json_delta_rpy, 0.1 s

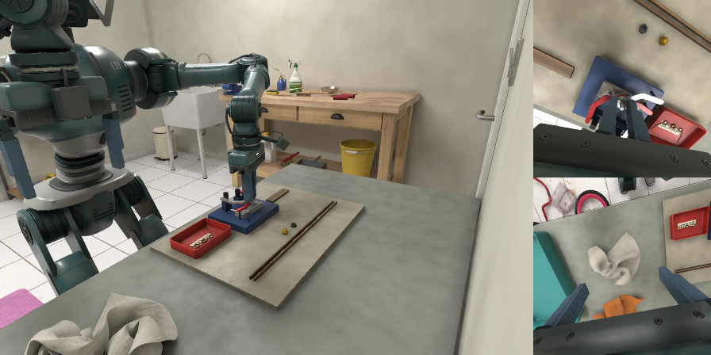R 476 -250 266, 0 0 -100, 0 100 0, 110. L 473 132 80, 0 0 -100, 25 -97 0, 16. Base. Camera 922 -445 413, -53 77 -37, 83 56 -3

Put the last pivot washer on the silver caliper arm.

{"left": {"grip": 0.28}}
